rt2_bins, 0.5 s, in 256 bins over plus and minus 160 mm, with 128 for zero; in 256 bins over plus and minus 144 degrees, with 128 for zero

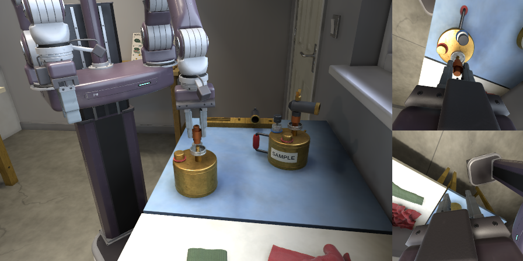R 353 -212 273, 0 0 -100, -100 6 -1, 38. L 463 56 181, -1 0 -100, 54 84 0, 25. Base. Camera 997 -320 486, -74 52 -42, 59 80 -5

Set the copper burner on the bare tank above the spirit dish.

0 128 128 128 128 128 128 151 129 128 118 128 128 128 255 128 128 128
